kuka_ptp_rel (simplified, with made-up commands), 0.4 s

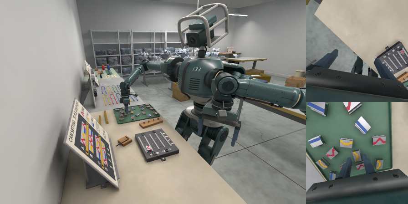R joints 93 83 -118 111 -98 67 -136, 357 -413 44, 0 1 -100, 24 97 1, 34. L joints 136 90 -122 133 -80 100 -113, 297 349 232, 0 0 -100, 39 -92 0, 110. Torso joints 423. Base. Camera 752 633 574, -49 -79 -38, -85 53 0

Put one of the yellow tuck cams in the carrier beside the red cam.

R: PTP_REL {A1 -1.03, A2 -0.59, A3 -0.40, A4 -0.67, A5 -0.38, A6 -1.37, A7 -0.62}
L: PTP_REL {A1 -0.01, A2 -0.06, A3 -0.01, A4 -0.03, A5 0.01, A6 -0.03, A7 0.02}
